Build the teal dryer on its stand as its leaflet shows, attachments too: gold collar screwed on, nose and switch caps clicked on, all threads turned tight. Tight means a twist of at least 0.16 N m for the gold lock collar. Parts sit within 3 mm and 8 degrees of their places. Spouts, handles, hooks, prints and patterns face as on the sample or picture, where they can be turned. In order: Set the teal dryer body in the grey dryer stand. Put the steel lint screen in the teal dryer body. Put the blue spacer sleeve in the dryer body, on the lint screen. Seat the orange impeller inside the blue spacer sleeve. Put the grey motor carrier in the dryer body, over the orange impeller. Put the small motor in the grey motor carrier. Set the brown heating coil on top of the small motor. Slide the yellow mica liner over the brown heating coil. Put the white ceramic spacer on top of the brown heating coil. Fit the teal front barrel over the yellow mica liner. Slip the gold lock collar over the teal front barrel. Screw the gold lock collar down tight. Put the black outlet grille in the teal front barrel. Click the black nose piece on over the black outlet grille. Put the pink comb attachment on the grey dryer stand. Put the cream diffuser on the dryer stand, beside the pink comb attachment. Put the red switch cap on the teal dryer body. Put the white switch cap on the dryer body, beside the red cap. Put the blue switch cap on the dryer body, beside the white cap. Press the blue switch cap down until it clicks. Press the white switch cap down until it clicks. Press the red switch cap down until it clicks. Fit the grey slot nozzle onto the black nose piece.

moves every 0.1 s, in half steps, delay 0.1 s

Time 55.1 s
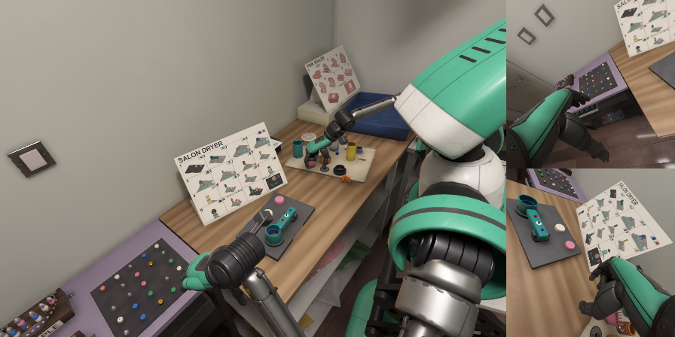C536 R539666471499600500400499507028t515517624i515577625m506543575r490540566l479539559e647609485 L461628325500600500586500448096t515512623i521394624m504394625r487393622l472396602e524638270

R548508508500464500500
R547508510501464498500
R547510510501464498500
R548512508500464500500
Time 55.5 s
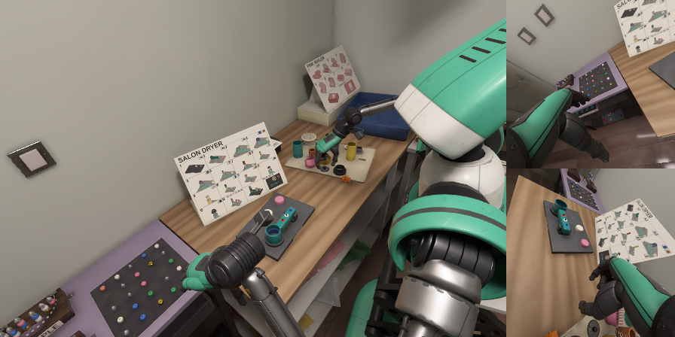C536 R550667473499600501402500480028t515517624i515577625m506543575r490540566l479539559e657610481 L461628325500600500586500448096t515512623i521394624m504394625r487393622l472396602e524638270

R550512508498464499500
R548514508498462499500
R544518507500462500500
R540524507500464500500
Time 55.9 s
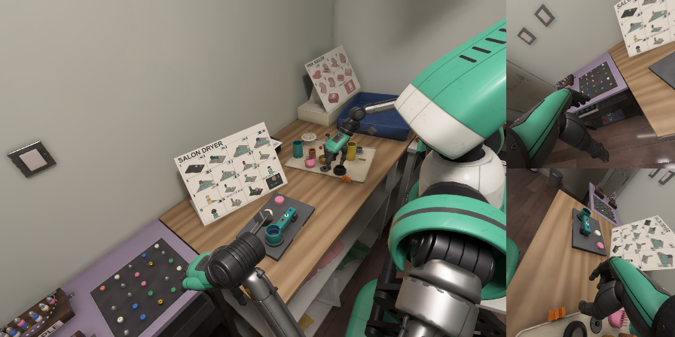C536 R561671475499600500413499451028t515517624i515577625m506543575r490540566l479539559e664610478 L461628325500600500586500448096t515512623i521394624m504394625r487393622l472396602e524638270

R534534506501472498500
R526540505501480498500
R516538503500488500500
R508530500
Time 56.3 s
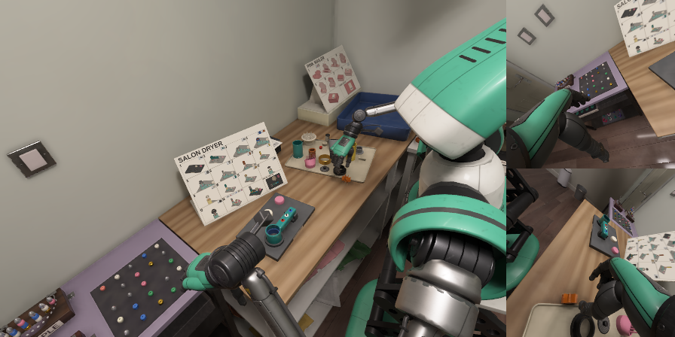C536 R568678476500600500423500436028t515517624i515577625m506543575r490540566l479539559e664610478 L461628325500600500586500448096t515512623i521394624m504394625r487393622l472396602e524638270

R502516501
R500506500
hold
hold
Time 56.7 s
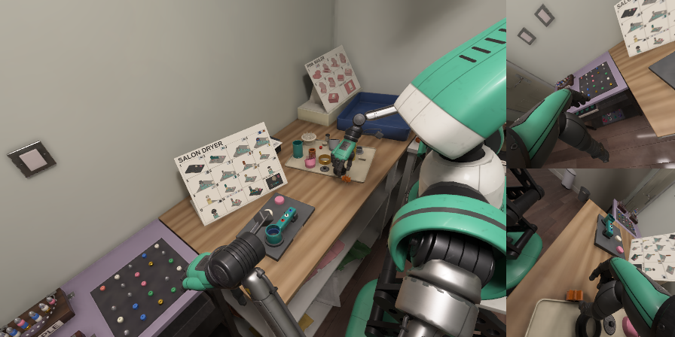C536 R568681476499600500424499435028t515517624i515577625m506543575r490540566l479539559e663611478 L461628325500600500586500448096t515512623i521394624m504394625r487393622l472396602e524638270

R500506500
R500514500
R500520500
R498524499
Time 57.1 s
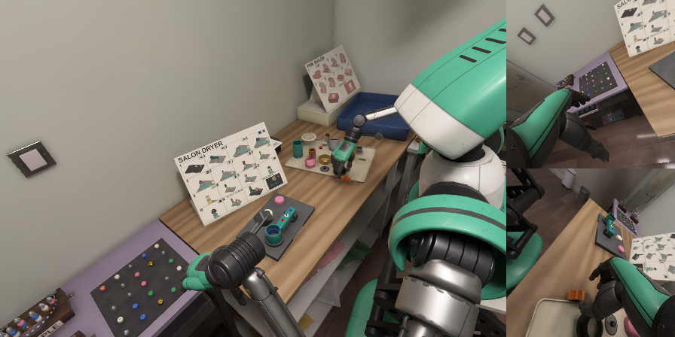C536 R568684476500600500424500435028t515517624i515577625m506543575r490540566l479539559e663611478 L461628325500600500586500448096t515512623i521394624m504394625r487393622l472396602e524638270

R499522498
R499516496
R498506493
R495496490
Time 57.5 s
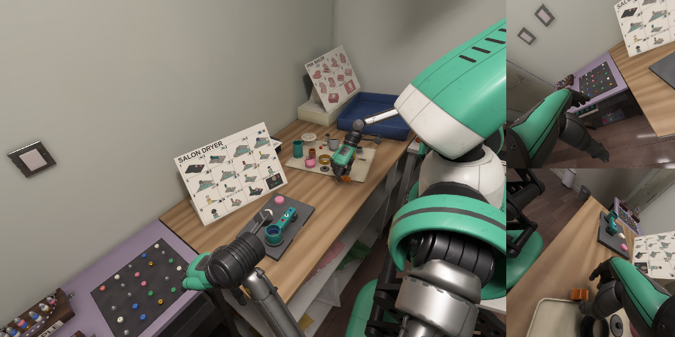C536 R568688475500600500424500435028t515517624i515577625m506543575r490540566l479539559e661611479 L461628325500600500586500448096t515512623i521394624m504394625r487393622l472396602e524638270

R491490487
R492490485
R494492486
R494494486
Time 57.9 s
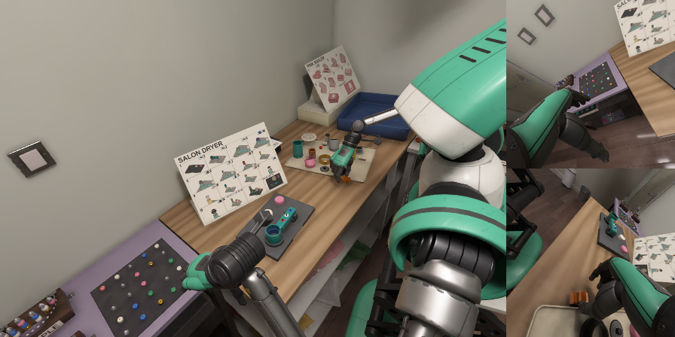C536 R566686473499600500424500435028t515517624i515577625m506543575r490540566l479539559e661611479 L461628325500600500586500448096t515512623i521394624m504394625r487393622l472396602e524638270

R492494485
R494494486
R499494489
R504496495
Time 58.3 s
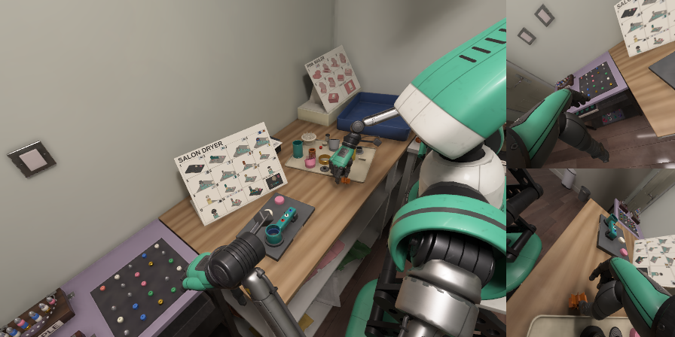C536 R565685469500600500424500435028t515517624i515577625m506543575r490540566l479539559e661611480 L461628325500600500586500448096t515512623i521394624m504394625r487393622l472396602e524638270

R510494501
R513494504
R513494504
R511496505
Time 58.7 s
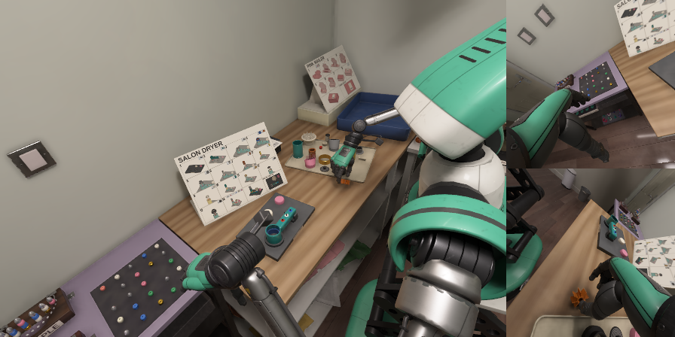C536 R567684469499600500424500435028t515517624i515577625m506543575r490540566l479539559e662611479 L461628325500600500586500448096t515512623i521394624m504394625r487393622l472396602e524638270

hold
R502500501
hold
hold
R500496500500506500500
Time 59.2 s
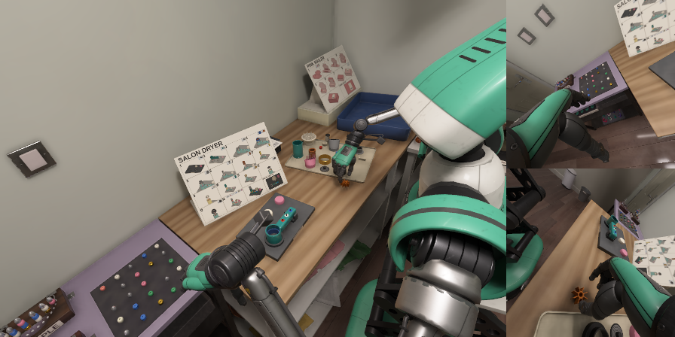C536 R568684470499600500424500435028t515517624i515577625m506543575r490540566l479539559e664610478 L461628325500600500586500448096t515512623i521394624m504394625r487393622l472396602e524638270

R500492500500512500500
R502488501500520500500
R502486501500528500500
R502484501500534500500
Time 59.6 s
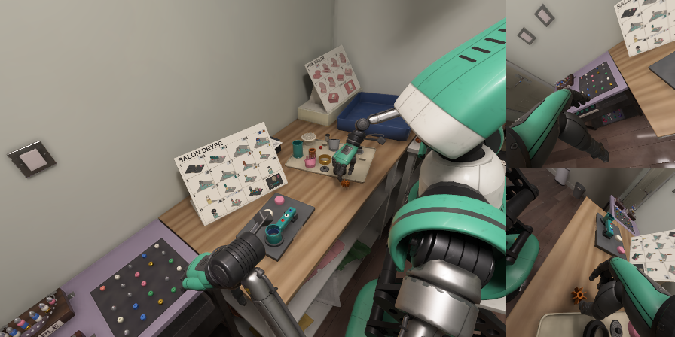C536 R568682470500600500417500444028t515517624i515577625m506543575r490540566l479539559e667610476 L461628325500600500586500448096t515512623i521394624m504394625r487393622l472396602e524638270

R501482502500538500500
R501480502500538500500
R502480501502536501500
R502482501500534500500
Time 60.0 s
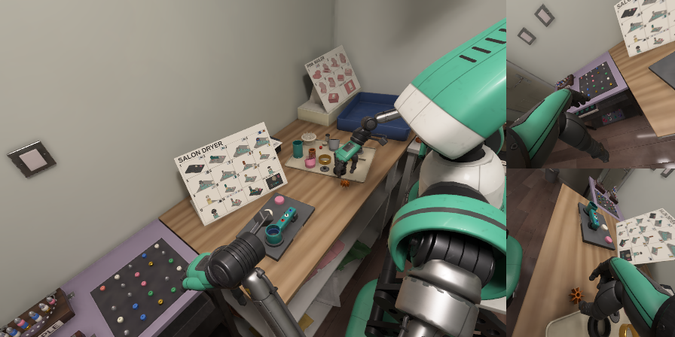C536 R569678471500600500405500469028t515517624i515577625m506543575r490540566l479539559e672609472 L461628325500600500586500448096t515512623i521394624m504394625r487393622l472396602e524638270

R501484502500532500500
R501488502500524500500
R500494500500516500500
R500502500500518500500
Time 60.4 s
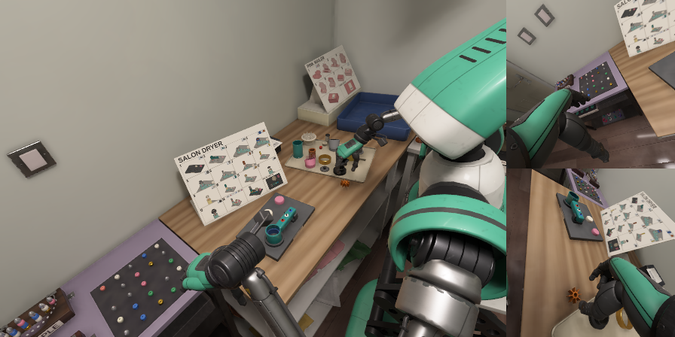C536 R569675471499600500401499489028t515517624i515577625m506543575r490540566l479539559e675608470 L461628325500600500586500448096t515512623i521394624m504394625r487393622l472396602e524638270

R502510501500522500500
R502522501500522500500e502506499
R502532501500520500500
R500534500
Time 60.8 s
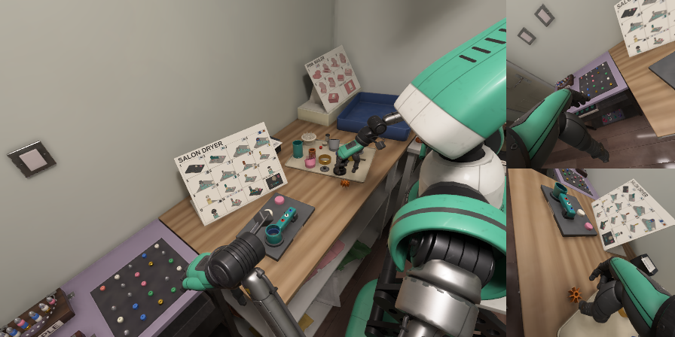C536 R569679471499600500400499505028t515517624i515577625m506543575r490540566l479539559e675608469 L461628325500600500586500448096t515512623i521394624m504394625r487393622l472396602e524638270

R500530500
R500518500
hold
R502500501
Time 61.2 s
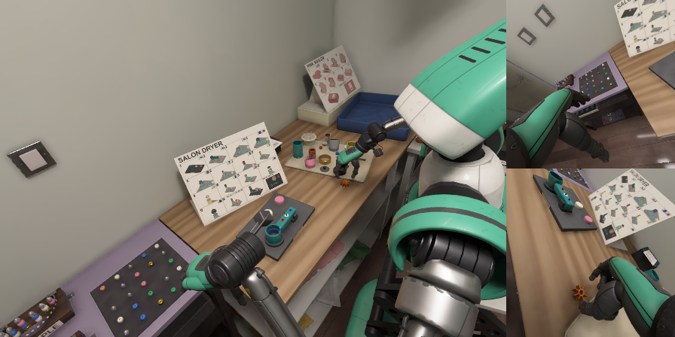C536 R569684471499600500400499507028t515517624i515577625m506543575r490540566l479539559e674609471 L461628325500600500586500448096t515512623i521394624m504394625r487393622l472396602e524638270

hold
R500502500501502498500
R500512500
R499524502
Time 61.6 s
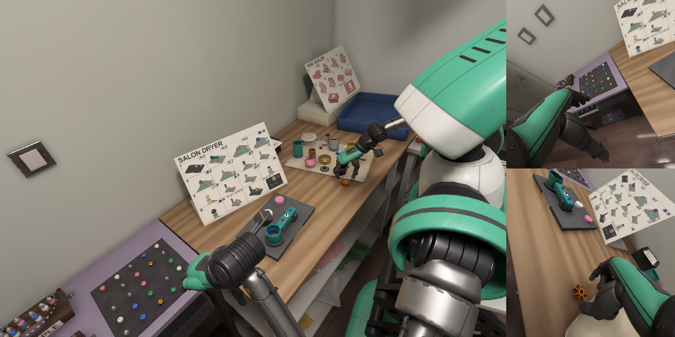C536 R569684471500600501400500508028t515517624i515577625m506543575r490540566l479539559e673609471 L461628325500600500586500448096t515512623i521394624m504394625r487393622l472396602e524638270

R499528502
R500524500
hold
hold
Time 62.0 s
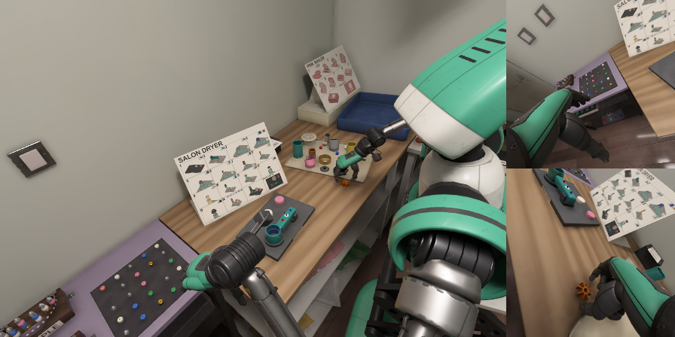C536 R569690472500600501400500508028t515517624i515577625m506543575r490540566l479539559e671609472 L461628325500600500586500448096t515512623i521394624m504394625r487393622l472396602e524638270

R501500498
hold
hold
R500502500t500504500i500498500
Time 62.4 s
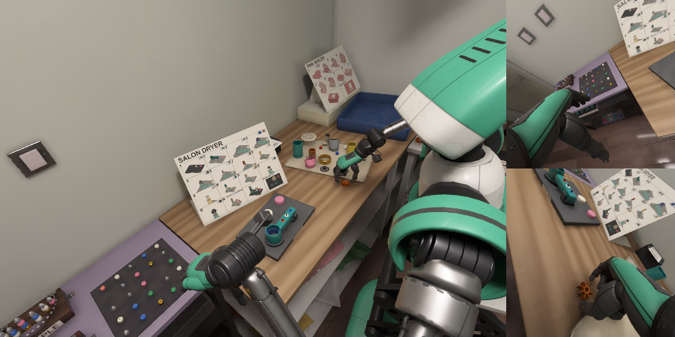C536 R569690471500600501400500508028t515517624i515577625m506543575r490540566l479539559e671609472 L461628325500600500586500448096t515512623i521394624m504394625r487393622l472396602e524638270

R498502499499498502500t500506500i500495500
R500502500t500505500
R500500500500500500500t500501500i500499500
R500500500t500504499i500496499m500500498r500501498l500500499
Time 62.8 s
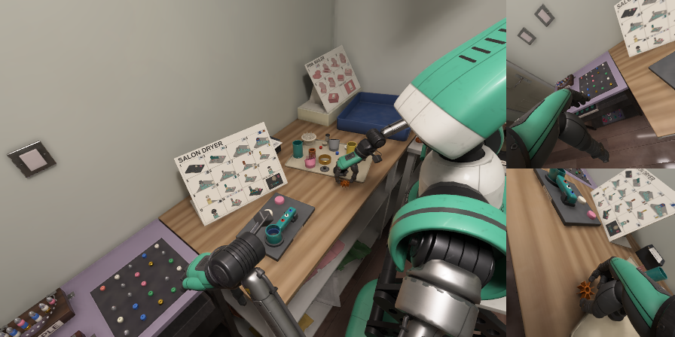C536 R569691471499600500400499508022t515521624i515573625m506543575r490540566l479539559e671609473 L461628325500600500586500448096t515512623i521394624m504394625r487393622l472396602e524638270

Rm500500497r500500497l500500498
Rm500500497
Rm500500497r500500497l501500497
Rm500500497
Ri501497500l500501498
R500498500m500501498r500501499
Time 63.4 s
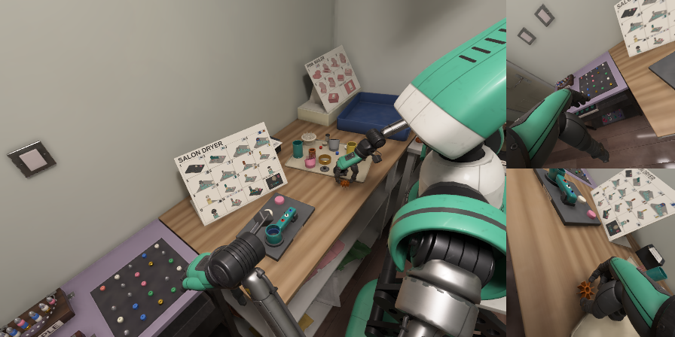C536 R569691471500600500400500508020t515522624i515572625m507543570r490540562l479539556e671609473 L461628325500600500586500448096t515512623i521394624m504394625r487393622l472396602e524638270

R500488500
R498474499
R490460493500502500500
R475454486500504500500
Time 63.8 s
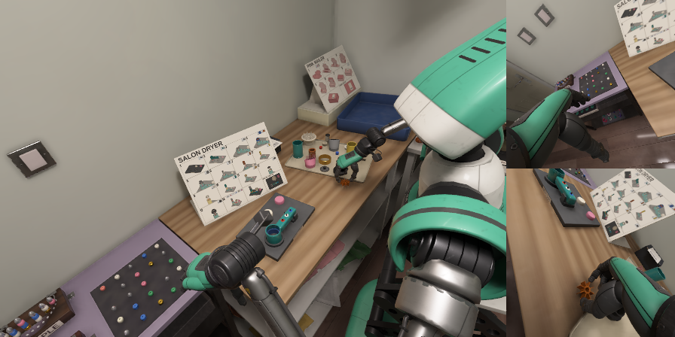C536 R569688471500600500400500508021t515522624i515572625m507544568r490541561l478540555e672609472 L461628325500600500586500448096t515512623i521394624m504394625r487393622l472396602e524638270

R450452473500508500500
R428456462500514500500
R415466454500516500500
R410474451500516500500
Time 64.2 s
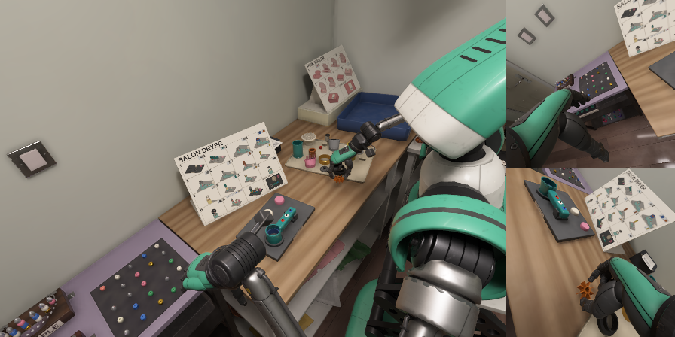C536 R557677465500600500401500516021t515522624i516572625m507544568r490541561l478540555e659611480 L461628325500600500586500448096t515512623i521394624m504394625r487393622l472396602e524638270

R408478450500516500500e376502547
R409480448500518500500e367502534
R411480447502518501500e369500522
R416482440499516502500e371498508
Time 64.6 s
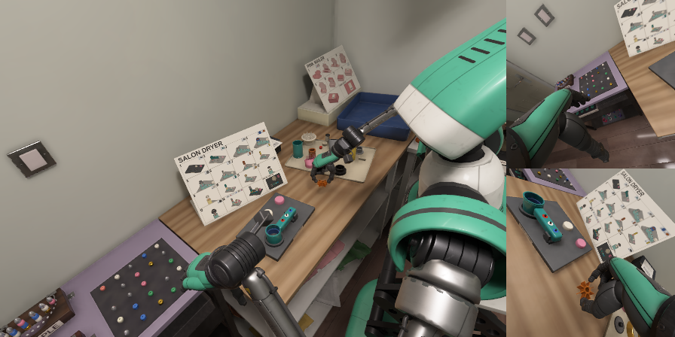C536 R539673455500600500404500526021t515522624i516572625m507544568r490541561l478540555e639611487 L461628325500600500586500448096t515512623i521394624m504394625r487393622l472396602e524638270

R417482436499516502500
R420482433502516501500
R423482429502516501500
R426480426499516502500
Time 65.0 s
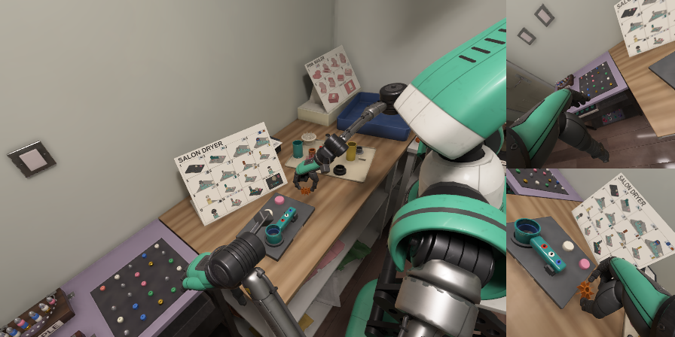C536 R521669442500600500408500538021t515522624i516572625m507544568r490541561l478540555e610611487 L461628325500600500586500448096t515512623i521394624m504394625r487393622l472396602e524638270

R429482423499516502500e389494451
R434484420500516500500e394490442
R436484419500516500500e401494433
R437486417500514500500e409500425
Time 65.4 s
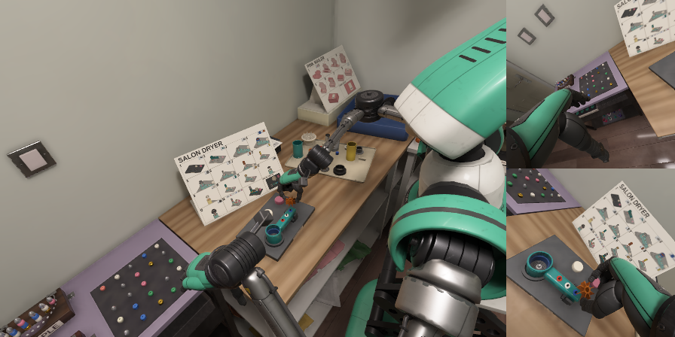C536 R503665423500600500414500551021t515522624i516572625m507544568r490541561l478540555e580610473 L461628325500600500586500448096t515512623i521394624m504394625r487393622l472396602e524638270

R438494419499514502500e419504420
R445506425501514502500t502503500i500497500r499500499e431508421
R460520444501510502500e452512438
R475530465
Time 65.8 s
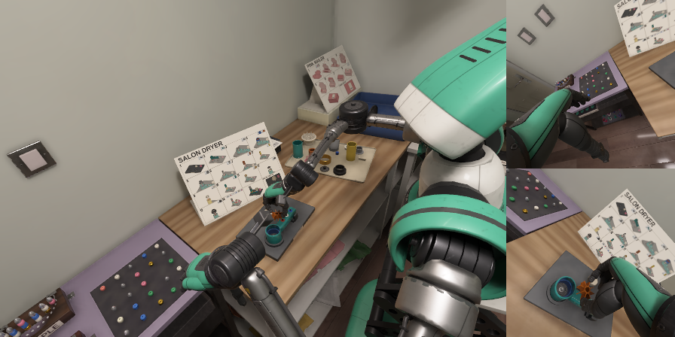C536 R491665406500600500420500560021t516522624i515572625m507544568r490541561l478540555e565612457 L461628325500600500586500448096t515512623i521394624m504394625r487393622l472396602e524638270

R488530484t500504499i500496499
R497526495
R502514501500500500500
hold
